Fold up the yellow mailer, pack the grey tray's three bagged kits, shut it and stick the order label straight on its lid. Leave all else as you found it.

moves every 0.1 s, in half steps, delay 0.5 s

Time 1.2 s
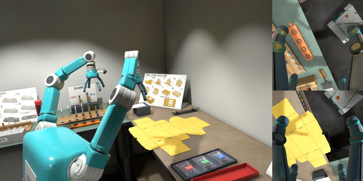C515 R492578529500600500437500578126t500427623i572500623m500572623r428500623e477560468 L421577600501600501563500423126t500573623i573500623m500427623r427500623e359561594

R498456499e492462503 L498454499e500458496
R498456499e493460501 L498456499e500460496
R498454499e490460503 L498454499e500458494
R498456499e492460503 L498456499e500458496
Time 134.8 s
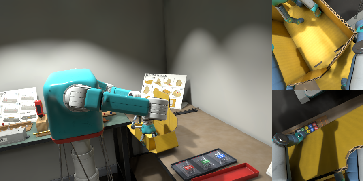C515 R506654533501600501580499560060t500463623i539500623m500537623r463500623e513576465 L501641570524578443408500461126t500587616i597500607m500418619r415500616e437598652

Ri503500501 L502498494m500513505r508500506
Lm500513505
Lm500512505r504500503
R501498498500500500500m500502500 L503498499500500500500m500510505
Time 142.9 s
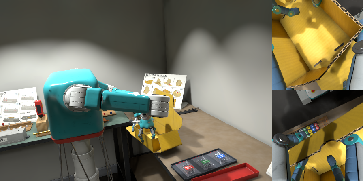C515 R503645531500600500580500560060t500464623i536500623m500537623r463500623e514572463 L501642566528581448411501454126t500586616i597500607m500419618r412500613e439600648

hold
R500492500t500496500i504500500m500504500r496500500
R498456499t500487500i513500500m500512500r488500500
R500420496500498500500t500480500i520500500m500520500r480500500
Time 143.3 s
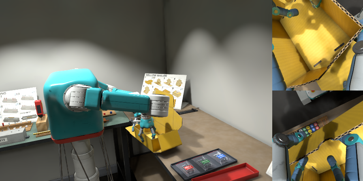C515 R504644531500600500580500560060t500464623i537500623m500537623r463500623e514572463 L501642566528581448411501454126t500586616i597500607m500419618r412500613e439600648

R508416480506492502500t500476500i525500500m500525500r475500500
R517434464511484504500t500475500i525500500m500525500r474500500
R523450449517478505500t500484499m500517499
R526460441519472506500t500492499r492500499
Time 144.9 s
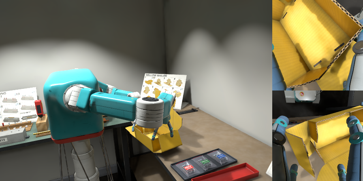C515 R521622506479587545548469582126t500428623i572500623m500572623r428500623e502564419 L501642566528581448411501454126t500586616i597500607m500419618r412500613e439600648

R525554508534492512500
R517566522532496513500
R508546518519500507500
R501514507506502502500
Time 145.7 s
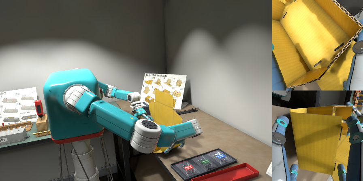C515 R532637505463558573544442569126t500428623i572500623m500572623r428500623e498586423 L501642566528581448411501454126t500586616i597500607m500419618r412500613e439600648

R499498502512498507500
R497498507522498511500
R491490516e500510506
R486480524502500501500
R481474531491500496500
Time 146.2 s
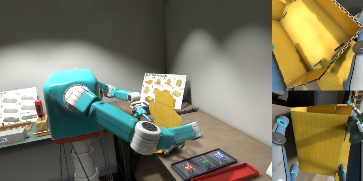C515 R532637505463557573544442568126t500428623i572500623m500572623r428500623e498587423 L501642566528581448411501454126t500586616i597500607m500419618r412500613e439600648

R478476532482500491500
R478480534477500488500
R476484538473500487500
R476486538471500486500
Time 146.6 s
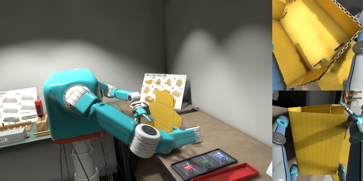C515 R531636507460548578547438563126t500428623i572500623m500572623r427500623e498589424 L502642566528581448411501454126t500586616i597500607m500419618r412500613e439600648

R477488536470500484500
R478492534470500484500r502500501
R478492532472500484500e528460537
R488494519482500491500e519472527
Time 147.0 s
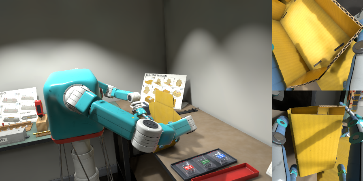C515 R526632515463561570543444571126t500428623i572500623m500572623r426500623e501581424 L501642566528581448411501454126t500586616i597500607m500419618r412500613e439600648

R498496506r503500501e507488509
Rr503500501
R500498500
Rt500498499i500500499m500507497r494500497
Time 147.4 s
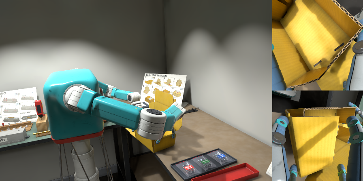C515 R521630523473580553536458583126t500428623i572500623m500572623r426500623e507572430 L501642566528581448411501454126t500586616i597500607m500419618r412500613e439600648

Ri491500502m500517491r485500491
Ri482500505m500516491r484500491
Rt500498500i482500505m500512493r484500490
Ri482500503r488500491
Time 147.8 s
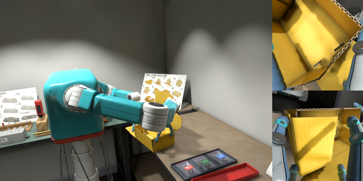C515 R521630524474582551536460584126t500428623i572500623m500572623r427500623e508571432 L501642566528581448411501454126t500586616i597500607m500419618r412500613e439600648

Ri482500501m500502498r495500495
Rt500501501i482500501m500501499r499500499
Rt500503501i482500499m500501499
Rt500504500i482500498m500500499
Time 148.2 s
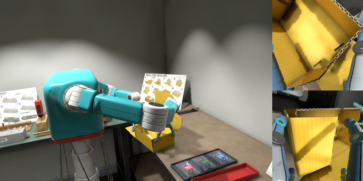C515 R520630524474582551536459584126t500425622i561500626m500587616r413500615e508571432 L501642566528581448411501454126t500586616i597500607m500419618r412500613e439600648

Rt500498497i482500496
Rt500496496i483500495
Rt500497497i483500494
Rt500503501i484500493
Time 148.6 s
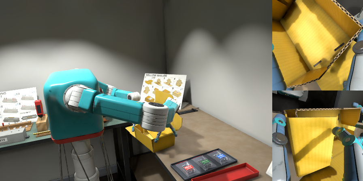C515 R520630524474582551536459584126t500424622i540500629m500591613r406500610e508571432 L501642566528581448411501454126t500586616i597500607m500419618r412500613e439600648

Ri485500492 Lt500501499r502500502
Rt500503502i485500491 Lt500498501r506500505
Ri486500490 Lm500507503
Ri488500492 Lt500498501
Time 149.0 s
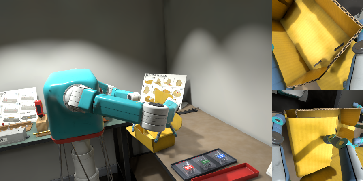C515 R520630524474582551536459584126t500422619i519500624m500590612r406500610e508571432 L501642566528581448411501454126t500586616i597500607m500419618r412500613e439600648

Lr506500505
Ri496500497 Lm500507503r507500505
Lr508500505
Lr509500505
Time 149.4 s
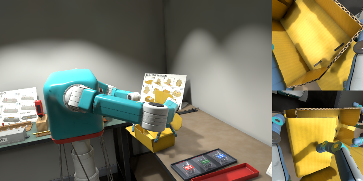C515 R520630524474582551536459584126t500423620i500500615m500590612r406500610e508571432 L501642566528581449411501454126t500586616i597500607m500420618r412500614e439600648

hold
hold
R498512506
R498524510
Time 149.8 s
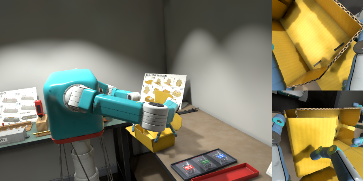C515 R520630524474582551536460584126t500424620i491500608m500590612r406500610e508571432 L501642566528581449411501454126t500586616i597500607m500421619r412500615e439600648

R499532508
R501536503
R500536500491500496500
R500532500482500491500i501500500
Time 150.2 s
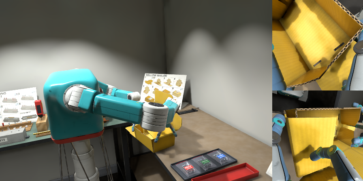C515 R520630524474582551536459584126t500424620i491500608m500590612r406500610e508571432 L501642566528582449411501454126t500586616i597500607m500421619r413500615e439600648

R501534498475500488500i501500502 Lr501500501
R502536494471502486500i501500503 Lr502500501
R504526495470502484500i500500503 Lr502500500
R501524496470500484500i498500501e516482545 Lr500500499
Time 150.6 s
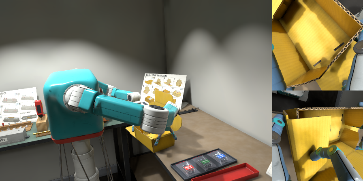C515 R520637525474582550536460584126t500424620i491500607m500590612r406500610e508575435 L501642566528582449411501454126t500586616i597500607m500421619r413500615e439600648

R503524493469500485500i497500499 Lr503500501
R506524491471500486500i495500495 Lr505500503
R506522490477500488500i495500493 Lr506500505
R506516490484500491500i497500494
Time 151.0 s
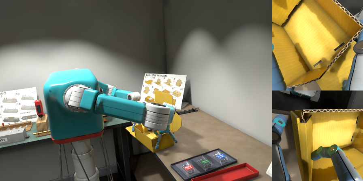C515 R520644525483593534533473591126t500425621i493500609m500590612r406500610e511573442 L502642566528581449411501454126t500585616i597500607m500421619r412500615e439600648

R506510491491500494500i498500495 Lr501500502
Ri498500496 Lr502500502
Ri499500499 Lr502500501
Ri498500501 Lr503500501
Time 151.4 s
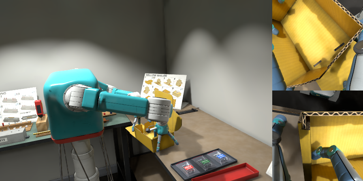C515 R521650523493599513530490595126t500425621i491500608m500590612r406500610e513571451 L502642566528581449411501454126t500586616i597500607m500421619r412500614e439600648

Ri497500502 Lt500506496r501500500
Ri496500501 Lt500499501r503500500
Ri496500501 Lr504500502
Ri496500499
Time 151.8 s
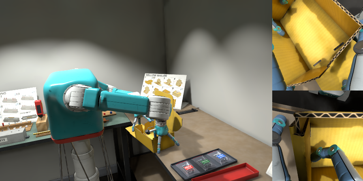C515 R522651522496600507530494595126t500425621i491500605m500590612r406500610e514571453 L502642565528581448411501454126t500585616i597500607m500422619r413500616e439600648

Ri496500496 Lr505500505
Ri498500495 Lr506500505
Ri500500497
R501498496i501500498
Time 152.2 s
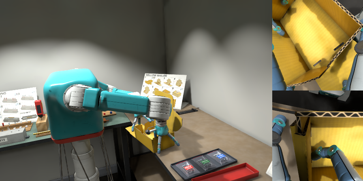C515 R522651522496600507530494595126t500425621i491500609m500590612r406500610e514571453 L502642565528581448411501454126t500587615i597500607m500422619r413500614e439600648

Ri500500497
Ri499500496
Ri496500494
Ri494500494
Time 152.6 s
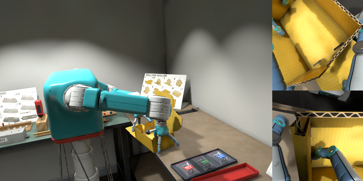C515 R522652522496600507530494595126t500425621i492500609m500590612r406500610e514571453 L502642565528581448411501454126t500585616i597500607m500422619r413500615e439600648

Ri491500494
Ri492500496 Lt500507495m500506504r500500499
Ri492500496 Lt500501500
Ri492500495
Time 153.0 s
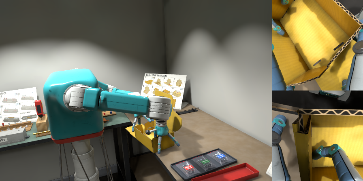C515 R522652522496600507530494595126t500425621i494500608m500590612r406500610e514571452 L501642565527581448411501454126t500585616i597500607m500422619r414500616e440600648

Ri492500494 Lm500506504r501500501
Ri493500493 Lr504500503
Ri495500493 Lr506500505
Ri498500496 Lt500500499m500509505
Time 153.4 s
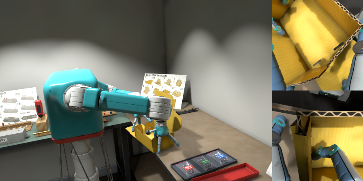C515 R522652522496600507530494595126t500425621i491500609m500590612r406500610e514571452 L501642565528581448411501454126t500589614i597500607m500422619r413500615e439600648

Ri501500497
Ri502500498
Ri502500498
hold
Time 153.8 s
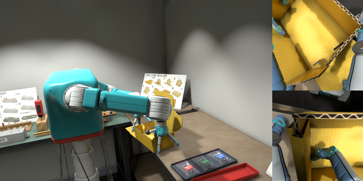C515 R522652522496600507530494595126t500425621i489500609m500590612r406500610e514571452 L502642565528581448411501454126t500587616i597500607m500421620r414500615e439600648

Ri497500498
Ri494500497
Ri493500498
Ri493500498 L497520497494500500500
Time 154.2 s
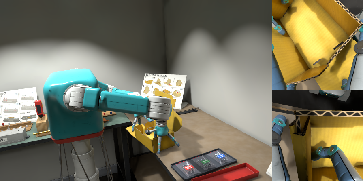C515 R522652522496600507530494595126t500425621i493500608m500590612r406500610e514571452 L502642565528581448412501453126t500587615i597500607m500422621r415500617e439600648

Ri493500497 L498520495496498500500
L500522496497498501500
Ri496500495 L500522494497498501500
Ri499500496 L500522494497498501500
